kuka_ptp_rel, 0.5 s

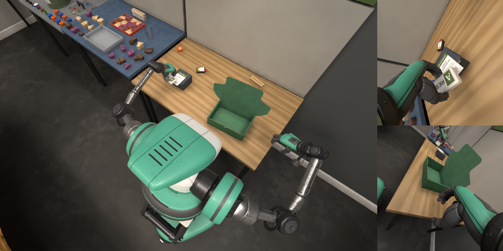R joints 36 56 -3 99 98 -91 -50, 487 -308 151, 6 14 -99, 34 93 15, 47, tips 15 16 125, 23 78 125, 6 78 125, -10 40 66, -21 39 60. L joints 36 67 -9 88 64 -68 -20, 564 514 120, 6 27 -96, -96 28 1, 45, tips 15 -15 125, 24 -75 125, 6 -75 125, -10 -41 58, -21 -40 52. Torso joints 206. Base. Camera -95 -187 1124, 37 31 -88, 59 -80 -4

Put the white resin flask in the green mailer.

R: PTP_REL {A1 0.04, A2 -0.02, A3 -0.04, A4 -0.06, A5 -0.02, A6 -0.01, A7 -0.02}
R: GRIP(47.0)
L: PTP_REL {A1 -7.62, A2 1.40, A3 2.10, A4 17.74, A5 3.93, A6 -0.56, A7 2.22}
L: GRIP(30.0)
L: SET_ring({ring_x -0.9, ring_y -0.8, ring_z -0.6})
L: SET_little({little_x -0.3, little_y -0.9, little_z -1.0})
